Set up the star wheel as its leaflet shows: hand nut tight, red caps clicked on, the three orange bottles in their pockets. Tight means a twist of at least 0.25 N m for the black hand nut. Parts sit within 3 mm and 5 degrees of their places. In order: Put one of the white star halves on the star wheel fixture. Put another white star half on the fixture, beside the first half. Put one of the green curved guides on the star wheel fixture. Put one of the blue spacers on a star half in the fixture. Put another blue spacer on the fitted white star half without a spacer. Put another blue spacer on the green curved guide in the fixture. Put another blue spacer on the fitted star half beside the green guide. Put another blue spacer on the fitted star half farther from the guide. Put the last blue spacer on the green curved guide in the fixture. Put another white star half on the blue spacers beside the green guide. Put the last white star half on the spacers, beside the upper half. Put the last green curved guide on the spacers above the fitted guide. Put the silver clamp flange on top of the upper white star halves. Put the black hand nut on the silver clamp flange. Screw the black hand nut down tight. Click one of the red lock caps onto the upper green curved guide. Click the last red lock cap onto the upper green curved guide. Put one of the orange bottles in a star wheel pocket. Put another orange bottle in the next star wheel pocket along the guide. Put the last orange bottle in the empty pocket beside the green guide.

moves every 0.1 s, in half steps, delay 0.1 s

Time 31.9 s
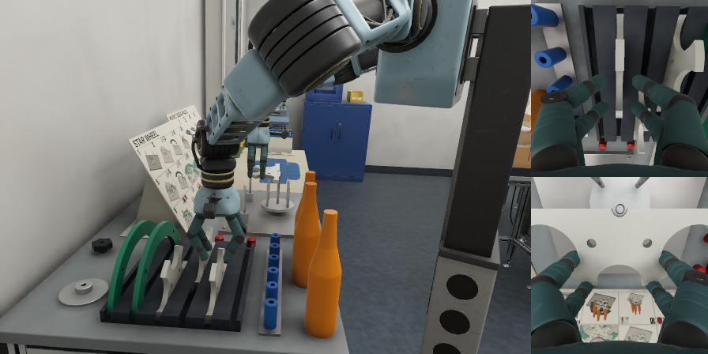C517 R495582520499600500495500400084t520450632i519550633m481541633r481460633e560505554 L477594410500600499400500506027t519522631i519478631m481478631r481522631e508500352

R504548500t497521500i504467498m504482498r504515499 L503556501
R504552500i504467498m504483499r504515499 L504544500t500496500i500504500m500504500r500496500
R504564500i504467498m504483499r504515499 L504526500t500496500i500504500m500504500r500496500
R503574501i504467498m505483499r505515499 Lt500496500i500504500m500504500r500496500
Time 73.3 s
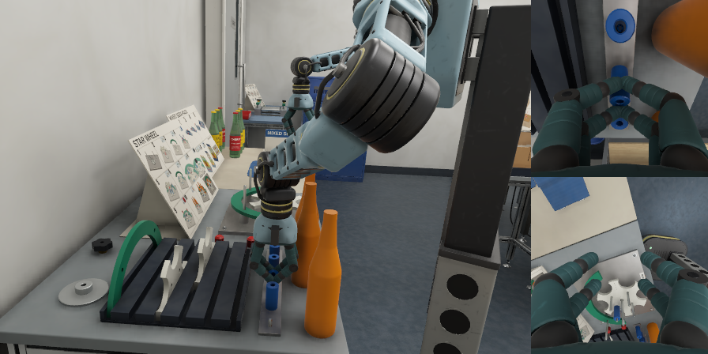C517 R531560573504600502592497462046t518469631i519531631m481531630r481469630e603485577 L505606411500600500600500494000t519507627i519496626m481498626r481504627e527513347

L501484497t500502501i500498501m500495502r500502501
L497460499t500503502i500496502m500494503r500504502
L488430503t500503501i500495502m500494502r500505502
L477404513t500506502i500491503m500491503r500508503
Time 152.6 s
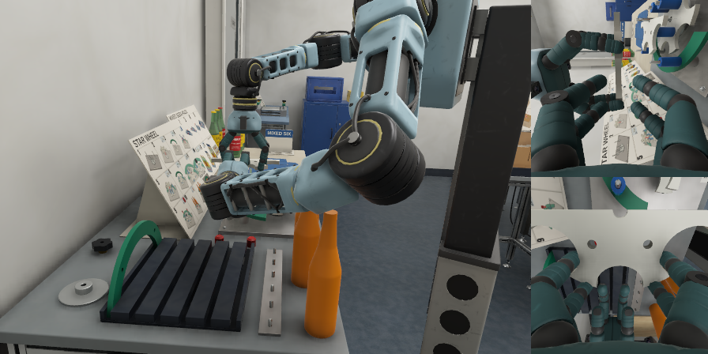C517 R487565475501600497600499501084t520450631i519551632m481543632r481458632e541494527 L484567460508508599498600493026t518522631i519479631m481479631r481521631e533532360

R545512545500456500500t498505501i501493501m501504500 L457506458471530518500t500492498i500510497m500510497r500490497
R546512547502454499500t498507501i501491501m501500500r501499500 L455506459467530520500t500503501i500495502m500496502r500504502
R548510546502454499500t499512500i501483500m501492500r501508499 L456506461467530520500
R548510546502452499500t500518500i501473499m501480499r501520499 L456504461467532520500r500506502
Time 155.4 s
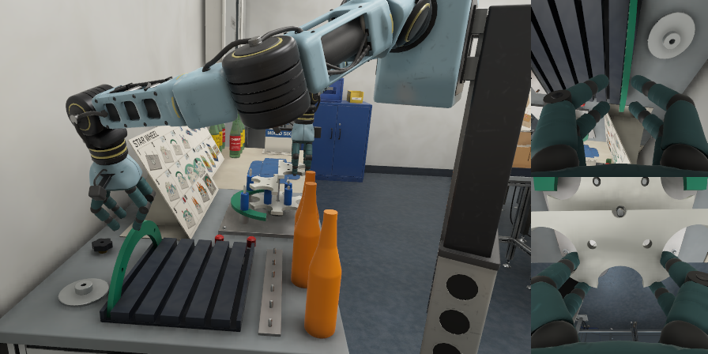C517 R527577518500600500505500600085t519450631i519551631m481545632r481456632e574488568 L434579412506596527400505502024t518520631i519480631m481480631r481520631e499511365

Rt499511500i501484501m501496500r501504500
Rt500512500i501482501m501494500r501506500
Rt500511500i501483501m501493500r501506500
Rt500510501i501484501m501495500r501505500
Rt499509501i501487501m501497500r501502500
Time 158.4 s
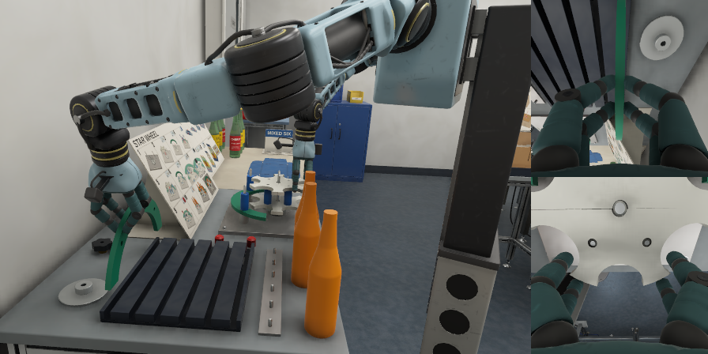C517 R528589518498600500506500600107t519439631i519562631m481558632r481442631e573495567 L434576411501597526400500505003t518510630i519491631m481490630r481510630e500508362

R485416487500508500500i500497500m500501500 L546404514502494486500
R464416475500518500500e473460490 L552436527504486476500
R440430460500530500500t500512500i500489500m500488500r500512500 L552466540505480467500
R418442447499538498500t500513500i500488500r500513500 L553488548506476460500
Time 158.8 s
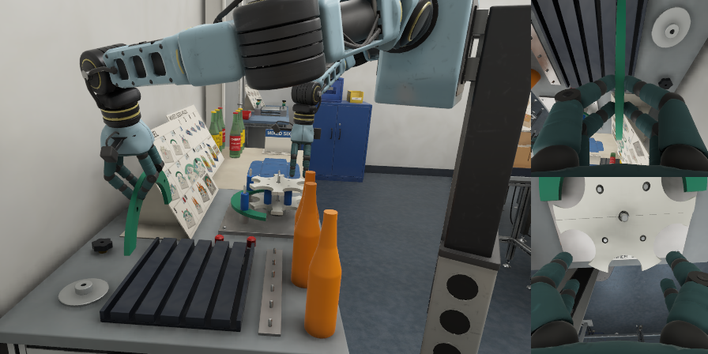C517 R525576515497600501512500599104t519440631i519560631m481560631r481440631e573489568 L441562413507596527400507501003t518510630i519491631m481490630r481510630e501499357

R405452438499544498500t500512500i500488500m500489500r500512500 L553498553507474457500
R401456433497548499500t500512500i500489500m500489500r500512500 L555502552507474457500
R402456431498548501500t500512500i500488500m500488500r500512500 L556502554507474457500
R402456431498548501500t500512500i500488500m500488500r500512500 L557502553507474457500
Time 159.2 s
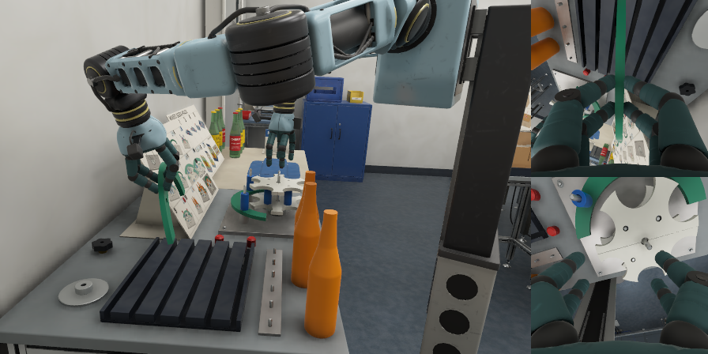C517 R509568506499600501536500593074t519456631i519546631m481546631r481455631e561488560 L450562422524591532405530487003t518510630i519491631m481490630r481510630e500503360

R402456431498548501500t500505500i500489500m500489500r500510500 L557504553509474456500
R400456432498548501500t500505500i500495500m500495500r500505500 L557506553511474457500
R403458433498548501500i500495500m500495500r500504500 L555506552515472460500
R406458435499546503500t500507499i500492499m500492499r500508499 L555504552517472461500
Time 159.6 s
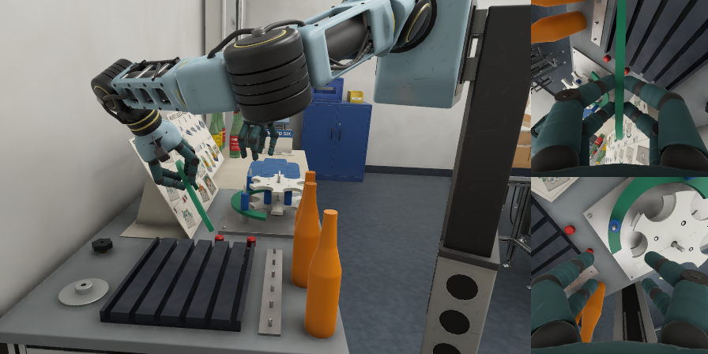C517 R493561494500600500560500580054t519465631i519536631m481536631r481465631e549488546 L459562431540582541418552475003t518510630i519491631m481490630r481510630e499508363

R419464443501540502500t500501500i500499500m500499500r500501500 L557504551520472462500
R438472456499532503500i500499500m500499500 L559504552520474462500
R461482474501520502500i500502500r500498500 L559506552520474462500
R482490489m500501500r500499500 L557506551520472462500
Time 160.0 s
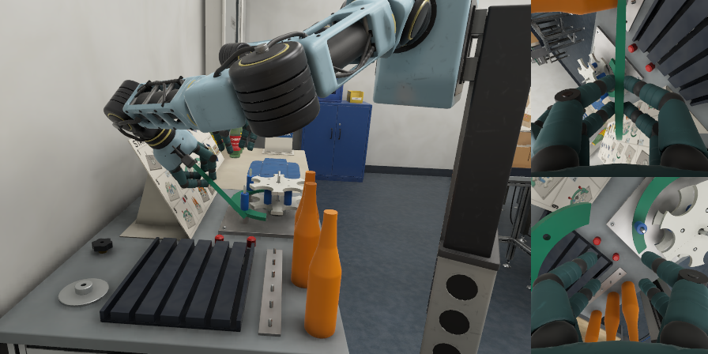C517 R479556485501600500576499565049t519467631i519532631m481532631r481468631e541487530 L468563439548567556436571470003t518510630i519491631m481490630r481510630e501512363

L557506553522472461500e522524496
R501498502499502503500 L557506551523472463500
L557506551523472465500
L558506550527472468500t501477487
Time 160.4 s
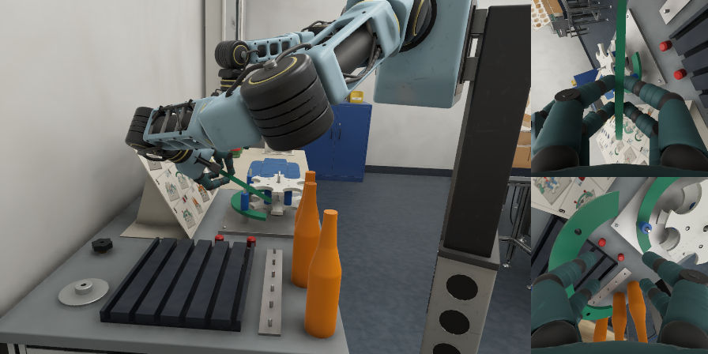C517 R478555484500600500578500563050t519467631i519533631m481533631r481467631e540487527 L477564448551549570457586471003t518510630i519491631m481490630r481510630e505516362

L558506550530472469500
L558508550533472472500
L559508552533472472500
L559508552533472472500
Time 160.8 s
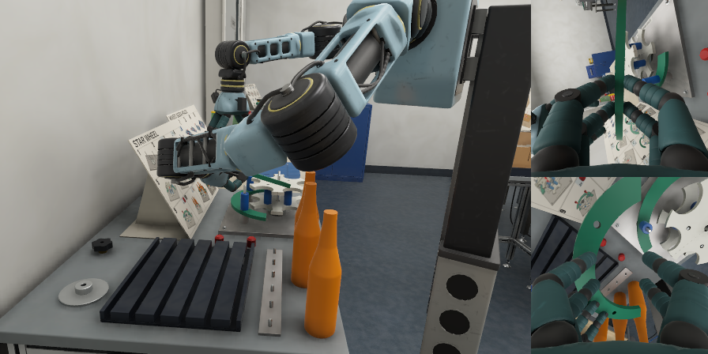C517 R478555484500600500578500563050t519467631i519533631m481533631r481467631e540487527 L486565457546528584477595481003t519510630i519490631m481490630r481510630e512522361

L559508552531474472500e559550513
L558508550529474473500
L551506543527476477500
L539504533520482482500
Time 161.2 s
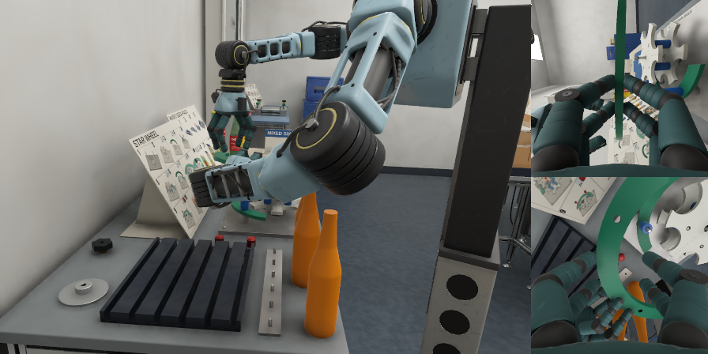C517 R478555484500600500578500563050t519467631i519533631m481533631r481467631e540487527 L494566466535506594494600496003t519510630i519490631m481490630r481510630e522530363

L527502521513488490500
L514500511506494495500
L507500506
hold
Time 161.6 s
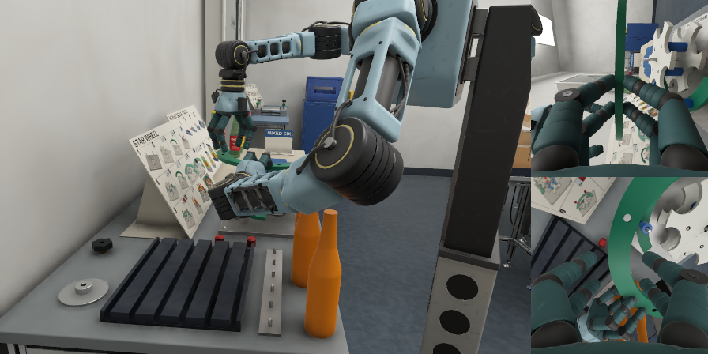C517 R478555484500600500578500563050t519467631i519533631m481533631r481467631e540487527 L498566470528497596501600503003t519510630i519490631m481490630r481510630e528535365

hold
hold
R502508504
R498520505498502501500
R497538508
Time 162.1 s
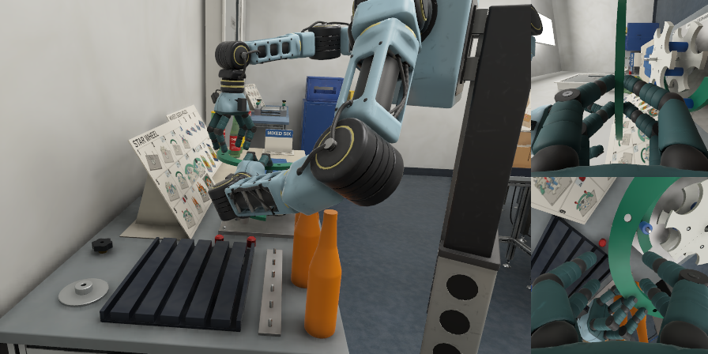C517 R477556484500600500578500563050t519467631i519533631m481533631r481467631e540487527 L498566470528496596501600503003t519510630i519490631m481490630r481510630e529535365

R499548507498504501500t500506500i500494500m500494500r500506500
R500546504498502501500t500512500i500488500m500488500r500512500 Lt500478487r500465474
R503540501t500512500i500488500m500488500r500512500
Rr500508500
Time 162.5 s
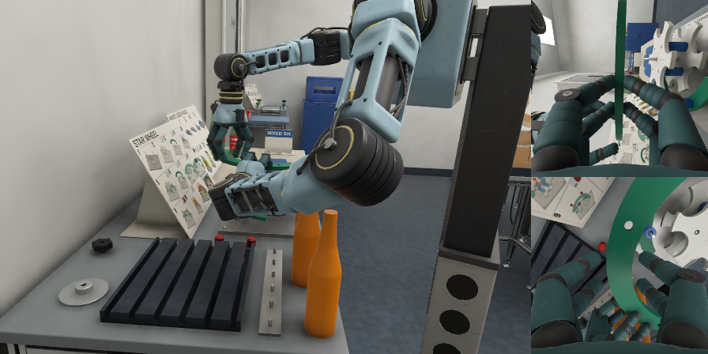C517 R477563485500600498579501561036t519474631i519527631m481527631r481473631e540491526 L498566470528497596501600503003t519510630i519490631m481490630r481510630e528535365

R504512500t500506498i500490497m500490497r500509497
Rt500514494i500478491m500476490r500522491
Rt500523489i500465482m500464481r500534482 L504498500503500501500
Rt500524488i500464480m500463479r500536480
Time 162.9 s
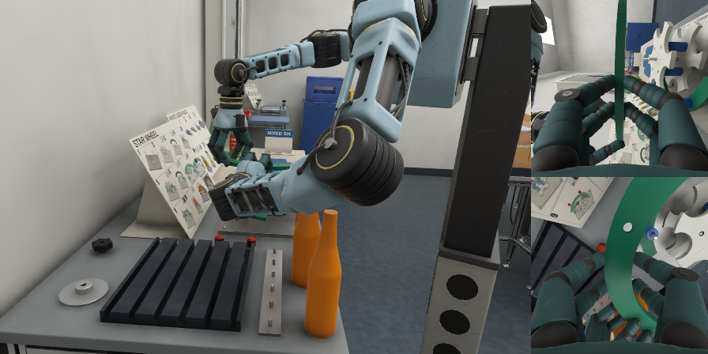C517 R477565485500600498579501561025t519480630i519521630m481522631r481479630e540493526 L498566470528497596501600503003t519509630i519490631m481491630r481510630e529535365

Rt500523490r500535481
Rt500522490
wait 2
R503496501 L503496501t500489495i500521489m500520489r500480490
L503494501t500499500i500499500m500501500r500501500
R503494501 L503492501t500502500i500498500m500498500r500502500
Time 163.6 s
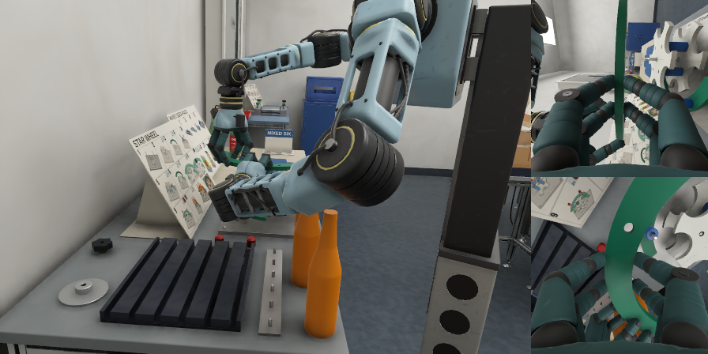C517 R477565485500600498579501562024t519481629i519521630m481522630r481480630e540493526 L498566470528496596501600504003t519510630i519490631m481490630r481510630e529535365

R503494501 L504492498t500504500i500496500m500496500r500504500
L500494491t500508500i500491499m500492499r500507500
L496496478498500501500t500510500m500491499r500508500
L488498455t500508501i500494500m500493500r500507500e508490483
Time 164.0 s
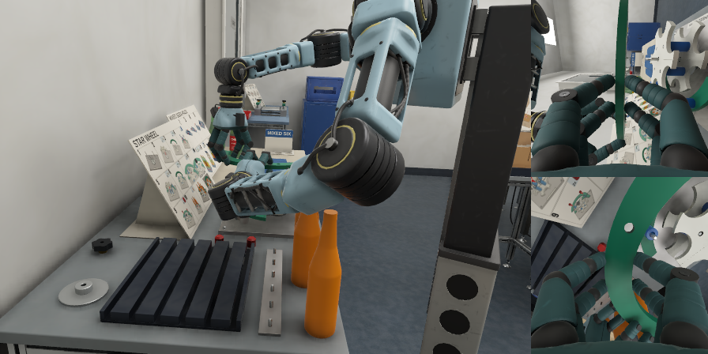C517 R477565485500600498579501562024t519481629i519521630m481521630r481480630e540492526 L498565469528496596501600504012t519514630i519486631m481486631r481515631e529535365

R503498501500502500500 L482500438t500503501r500503500e513488481
R503500507500506500500 L482502438t500499501m500499501
R506502517500512500500 L487502449
R509510538502524499500 L495500469t500499500
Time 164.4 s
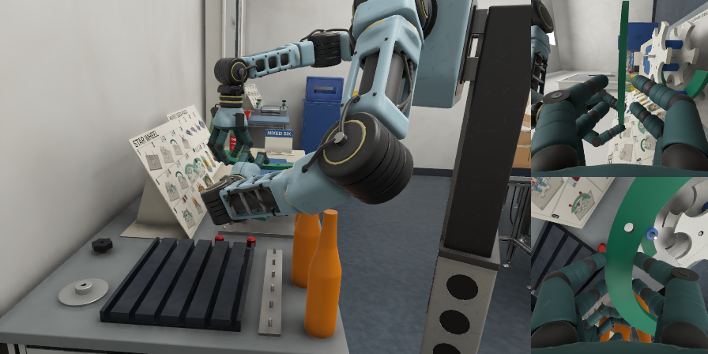C517 R476565485500600498580501561024t519481629i519521630m481521630r481480630e540493526 L495565461528497596501600503025t519521631i519480631m481480631r481520631e530533362

R510516555502534499500
R512522569502542499500
R512524574502548499500
R513524576504550498500
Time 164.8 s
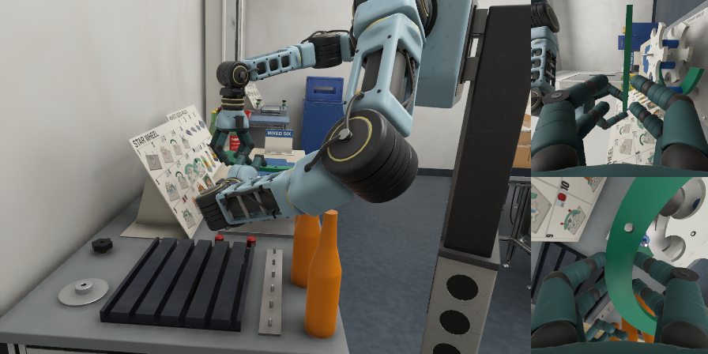C517 R477567492500600499588501547024t519481629i519521630m481521630r481480630e542493531 L494566457528497596501600503024t519520631i519480631m481480631r481520631e531532361

R513524576504550498500
R513526576504550498500 L502500499
R514526577502550499500
R512526578501550497500
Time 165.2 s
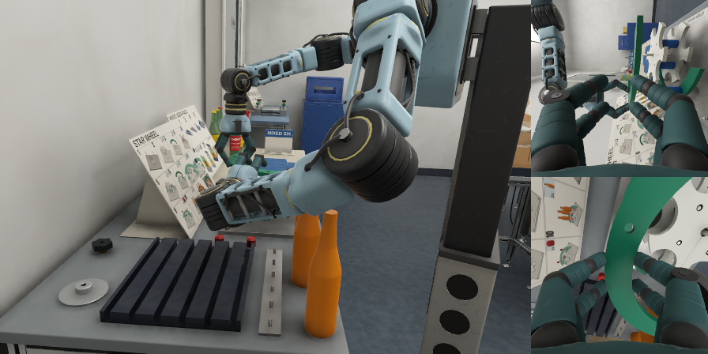C517 R479572505500600501598500520024t519481629i519521630m481521630r481480630e545495537 L494566457528497596501600503024t519520631i519480631m481480631r481520631e531532361

R512524578501550497500
R512524578503550497500
R513524576503550497500
R512524574504548498500
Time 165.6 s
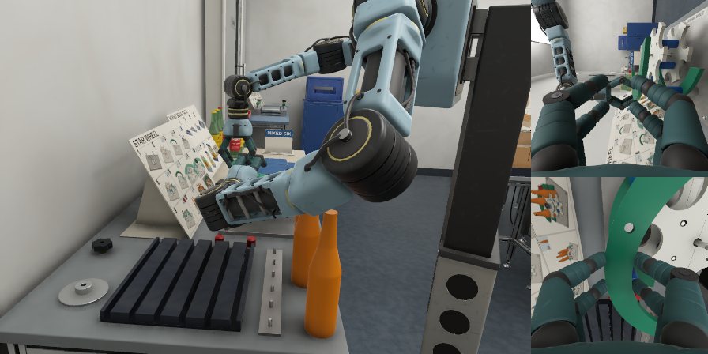C517 R480576517502600501600498492024t519481629i519521630m481521630r481480630e548497542 L494566457528497596501600503024t519520631i519480631m481480631r481520631e531532361

R512524569502544499500
R509518558502536499500
R509512542502526499500
R507506525500516500500
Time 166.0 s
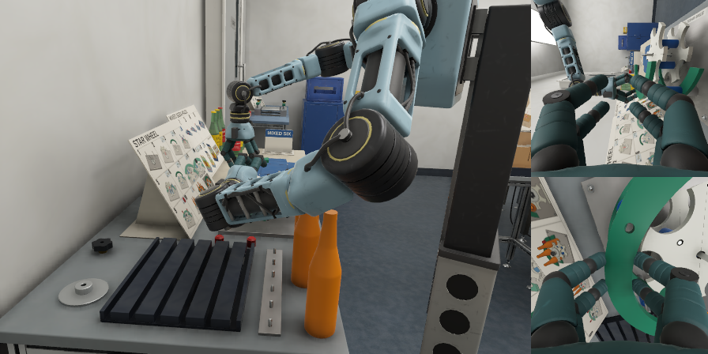C517 R481580529503600502594497467024t519481629i519521630m481521630r481480630e550499544 L494566457528497596501600503024t519520631i519480631m481480631r481520631e531532361

hold
hold
Rt499521491
hold
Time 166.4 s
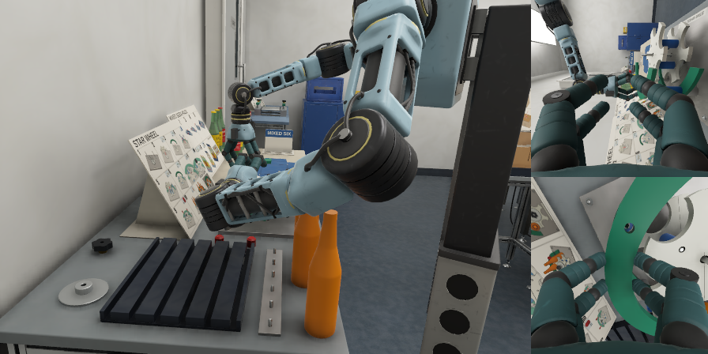C517 R482581532503600502592497460024t519481629i519521630m481521630r481480630e551499545 L494566457528497596501600503024t519520631i519480631m481480631r481520631e531532361

hold
R502502499500498500500
R502508499500496500500
R502514499
R503520501
R503526501
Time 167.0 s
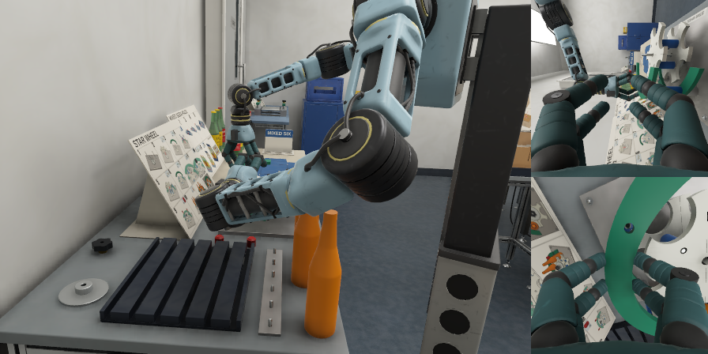C517 R482582532504600502592497461024t519480629i519521630m481521630r481480630e550500544 L494566457528497596501600503024t519520631i519480631m481480631r481520631e531532361

R503530501
R504532500
R503532501
R503522501
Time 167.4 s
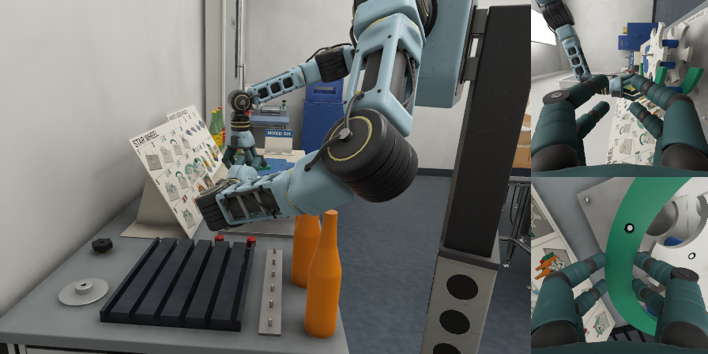C517 R482587532504600502592497462024t519480629i519521630m481521630r481480630e550503542 L494566457528497596501600503024t519520631i519480631m481480631r481520631e531532361

R503512501
hold
hold
hold
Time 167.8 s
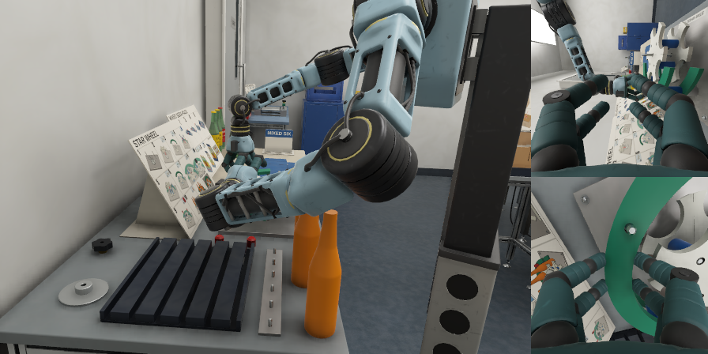C517 R482590532504600502592497461024t519481629i519521630m481521630r481480630e549504540 L494566457528497596501600503024t519520631i519480631m481480631r481520631e531532361

R503500501t500511496i500480492m500480492r500519492 L494502496497500503500t500511500i500489500m500489500r500511500
R503502501t500499500i500499500m500499500r500499500 L480506490493498508500
R503500501t500498500i500502500m500502500r500498500 L457516478483496516500
R503496501t500496500i500504500m500504500r500496500 L439524469476494524500
R503484501t500493500i500507500m500507500r500493500 L424530460470494529500e459472488
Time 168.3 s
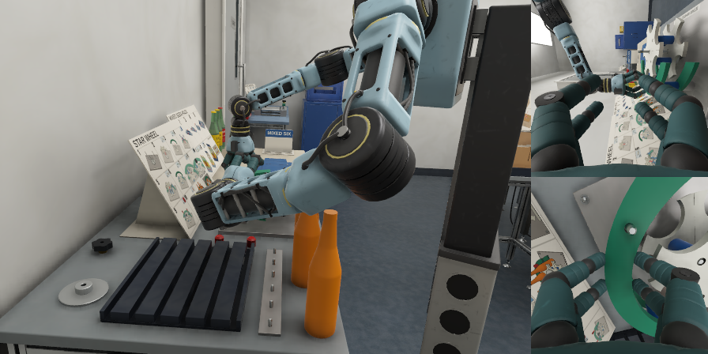C517 R482591532504600502592497461028t519479630i519523631m481523631r481478630e549505540 L491567455527501596497600500043t519530631i519470631m481471631r481530631e530531360

R506470504t500491501i500508500m500508500r500491501 L415534455467492533500e456470490
R523450516t500493501m500506500r500493501 L411534455465492534500
R543438531i500503500m500503500r500496501 L411534455463492535500
R568434552 L411534455463492535500
